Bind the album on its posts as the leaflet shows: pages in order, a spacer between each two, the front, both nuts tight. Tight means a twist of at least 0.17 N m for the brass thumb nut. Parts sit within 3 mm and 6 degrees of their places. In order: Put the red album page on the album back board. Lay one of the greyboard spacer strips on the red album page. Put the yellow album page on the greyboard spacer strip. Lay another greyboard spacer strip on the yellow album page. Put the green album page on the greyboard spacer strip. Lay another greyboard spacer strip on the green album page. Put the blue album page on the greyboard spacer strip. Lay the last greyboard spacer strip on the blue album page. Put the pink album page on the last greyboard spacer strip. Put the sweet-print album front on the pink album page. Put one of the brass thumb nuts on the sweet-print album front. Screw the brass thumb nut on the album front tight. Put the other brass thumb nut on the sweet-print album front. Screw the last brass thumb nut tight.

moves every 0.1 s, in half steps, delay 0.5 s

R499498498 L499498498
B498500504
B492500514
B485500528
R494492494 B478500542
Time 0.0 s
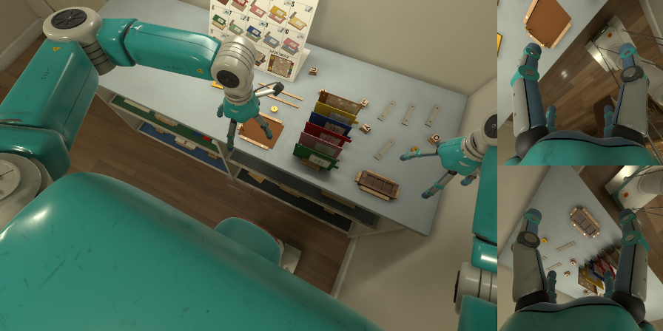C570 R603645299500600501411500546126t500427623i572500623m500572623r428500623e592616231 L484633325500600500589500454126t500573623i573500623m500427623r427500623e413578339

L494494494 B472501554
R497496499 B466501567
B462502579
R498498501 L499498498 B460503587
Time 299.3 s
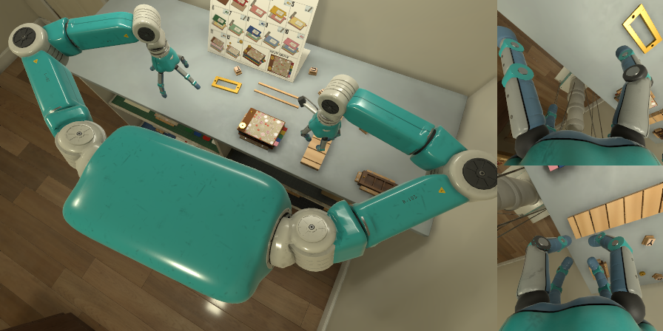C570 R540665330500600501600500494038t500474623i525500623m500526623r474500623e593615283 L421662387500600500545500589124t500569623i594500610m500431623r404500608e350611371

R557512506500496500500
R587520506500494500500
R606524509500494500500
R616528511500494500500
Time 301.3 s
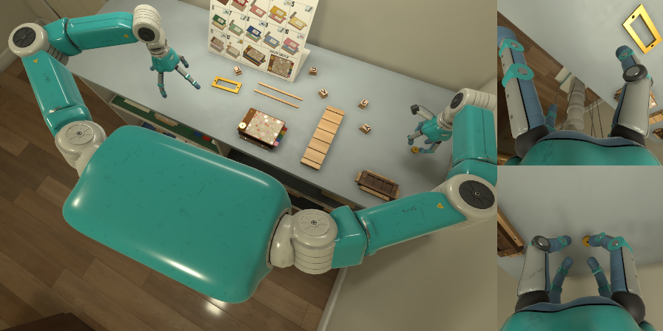C570 R629689338499600500600501505038t500474623i525500623m500526623r474500623e596625273 L421662387500600500545500589124t500569623i594500610m500431623r404500608e350611371

hold
hold
hold
hold
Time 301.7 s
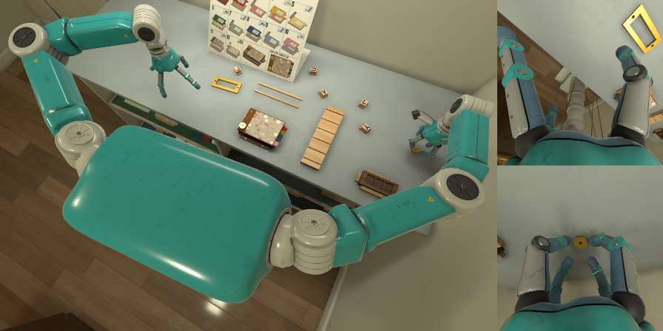C570 R633695338500600500600500506038t500474623i525500623m500526623r474500623e594629278 L421662387500600500545500589124t500569623i594500610m500431623r404500608e350611371

R502512499
R502528496
R502534496498498501500
R501526497
R499518498
R499512498
hold
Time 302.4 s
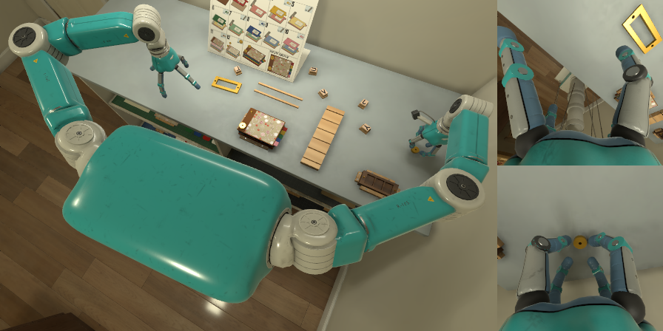C570 R633696338500600500600500506038t500474623i525500623m500526623r474500623e594630278 L421662387500600500545500589124t500569623i594500610m500431623r404500608e350611371

hold
Rt500504500i497500500m500496500r504500500
Rt500505500i496500500r505500500
Rt500505500i496500500m500495500
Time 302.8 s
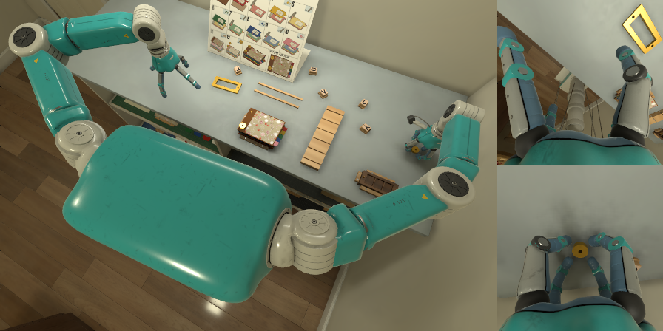C570 R633703338500600499600500507038t500474623i525500623m500526623r474500623e593634280 L421662387500600500545500589124t500569623i594500610m500431623r404500608e350611371

Rt500505500i496500500m500495500r505500500
Rt500505500i496500500m500495500r505500500
Rt500505500i496500500m500495500r505500500
Rt500505500i496500500m500495500r505500500
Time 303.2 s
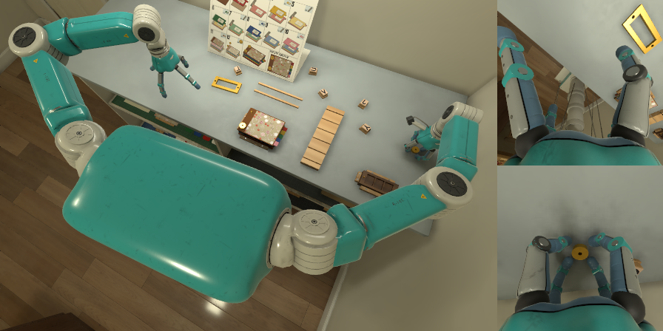C570 R633704338500600500600500507033t500477623i523500623m500523623r477500623e593634280 L421662387500600500545500589124t500569623i594500610m500431623r404500608e350611371

Rt500501500i495500500m500499500r505500500
Rt500499500i495500500r500500499
Rt500504498i496500498m500494497r505500497
Rt500508496i492500495m500489495r510500495
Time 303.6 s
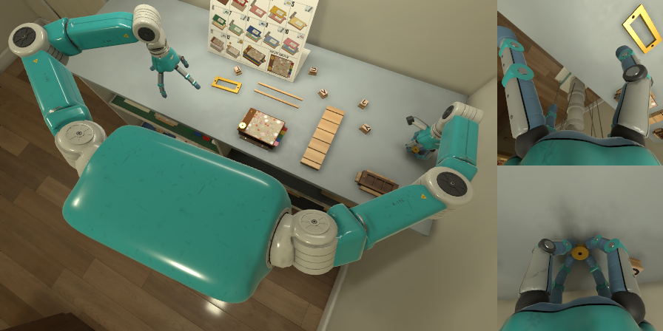C570 R633704338500600499600500507023t500482623i520500623m500519623r481500623e593634280 L421662387500600500545500589124t500569623i594500610m500431623r404500608e350611371

Rt500509496i492500495m500489495r511500495
hold
Rt500507497r510500496
hold
hold
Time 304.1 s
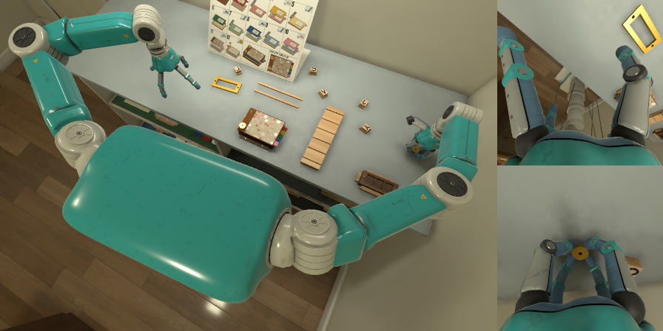C570 R633704338500600500600500507021t500483624i517500624m500518623r483500623e593634280 L421662387500600500545500589124t500569623i594500610m500431623r404500608e350611371

R500488500501460502500
R500478500501418502500
R499460498503402501500t500508497i491500496m500488495r511500495
R493446500502404499500t500509496i489500495m500487494r512500494e511468484
R463450508500418500500i488500494m500486493r514500493e510466478
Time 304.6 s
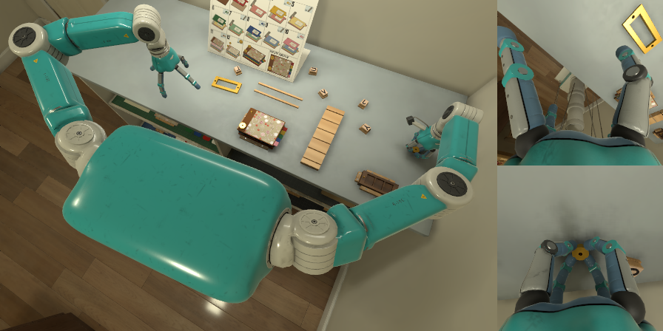C570 R633704338500600499600500507019t500485623i516500622m500517623r484500623e593634280 L421662387500600500545500589124t500569623i594500610m500431623r404500608e350611371

R430464516500434500500t500510495e511474475
R410478521500444500500m500486494e507484477
R404486522501448502500e504490491
R400490524499448503500e500494500
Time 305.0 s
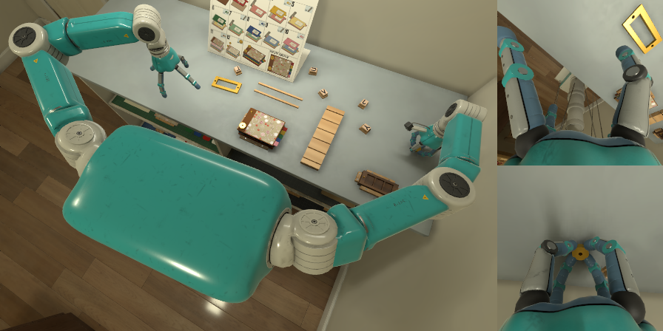C570 R633698338500600500581500559019t500485623i516500622m500517623r484500623e594630278 L421662387500600500545500589124t500569623i594500610m500431623r404500608e350611371

R400490524501450502500e499496510
R400490524500450500500
R402488523500450500500
R400490524501450502500
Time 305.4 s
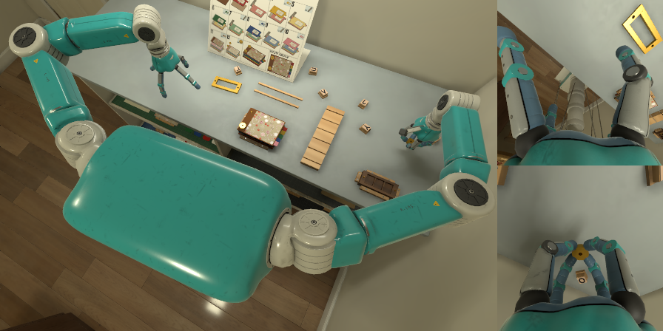C570 R621692341501600500548500588018t500485623i516500622m500516623r484500623e596627274 L421662387500600500545500589124t500569623i594500610m500431623r404500608e350611371

R401490526501448502500
R402490523500448500500
R400490524500450500500
R400490524501450502500
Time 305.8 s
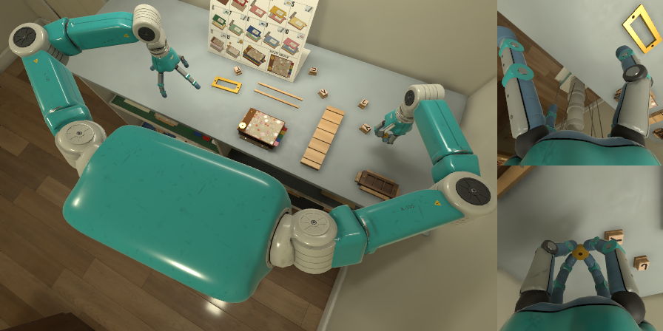C570 R599690347500600500512500599018t500485623i516500622m500516623r484500623e595625275 L421662387500600500545500589124t500569623i594500610m500431623r404500608e350611371

R400490524499448503500e475502552
R402490523500450500500e471498557
R402490523500450500500
R400490524500448500500
